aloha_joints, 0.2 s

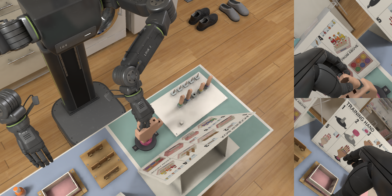R joints 127 81 -117 121 -105 67 -137, 480 -340 1045, 0 0 -100, 100 0 0, 81, tips 13 -10 103, 18 89 104, 3 90 105, -11 90 102, -24 88 86. L joints 109 13 -109 87 73 -68 78, 590 -17 1019, -1 3 -100, -100 2 1, 12, tips 12 -24 105, 20 -49 105, 5 -49 106, -9 -36 47, -18 -35 43. Torso joints 700. Base. Camera 921 -295 1880, -39 36 -85, 62 78 4
[1.904, 0.222, -1.896, 1.511, 1.270, -1.185, 1.366, 0.15, 0.012, -0.024, 0.105, 0.020, -0.049, 0.105, 0.005, -0.049, 0.106, -0.009, -0.036, 0.047, -0.018, -0.035, 0.043, 2.211, 1.418, -2.047, 2.109, -1.834, 1.163, -2.397, 1.00, 0.013, -0.010, 0.103, 0.018, 0.089, 0.104, 0.003, 0.090, 0.105, -0.011, 0.090, 0.102, -0.024, 0.088, 0.086, 0.700, 0.000, 0.000, 0.000]

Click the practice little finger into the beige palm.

[1.890, 0.218, -1.906, 1.512, 1.250, -1.175, 1.369, 0.00, 0.014, -0.044, 0.098, 0.019, -0.041, 0.102, 0.004, -0.038, 0.101, -0.009, -0.036, 0.047, -0.018, -0.035, 0.043, 2.211, 1.418, -2.047, 2.109, -1.834, 1.163, -2.397, 1.00, 0.013, -0.010, 0.103, 0.018, 0.089, 0.104, 0.003, 0.090, 0.105, -0.011, 0.090, 0.102, -0.024, 0.088, 0.086, 0.700, 0.000, 0.000, 0.000]
